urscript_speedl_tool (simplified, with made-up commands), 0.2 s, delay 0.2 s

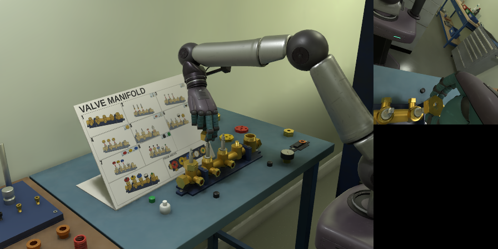R 56 479 1077, 0 100 0, 28 0 -96, 28, tips 15 25 124, 23 67 125, 5 68 125, -10 43 56, -22 41 51. Base. Camera 632, 0 38 92, 100 1 0

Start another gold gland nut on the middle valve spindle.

speedl(in_tool([-0.001, 0.001, 0.027, 0.00, 0.00, 0.00]), a=5)
rq_move(222)
set_thumb([0.000, 0.000, 0.000])
set_index([0.000, 0.000, 0.000])
set_middle([0.000, 0.000, 0.000])
set_ring([0.000, 0.000, 0.000])
set_little([0.000, 0.000, 0.000])
set_base([0.000, 0.000, 0.00])
